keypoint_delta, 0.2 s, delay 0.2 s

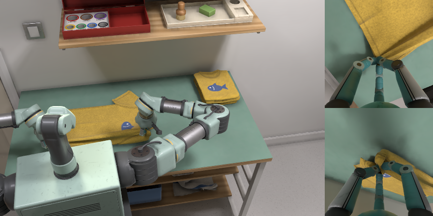R -65 1139 1021, -5 96 29, -99 0 -16, 4, tips 0 -1 145, 13 7 143, -13 9 145. L -472 1143 957, 6 95 30, 99 -10 12, 1, tips 0 1 146, 1 -9 146, -14 -7 140. Base. Camera 1993, 1 70 71, 100 -1 0

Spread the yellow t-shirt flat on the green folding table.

R503515481514502492490502488t500522483i478487485m528482478 L501520483522501495482505489t500476483i474523473m517508491
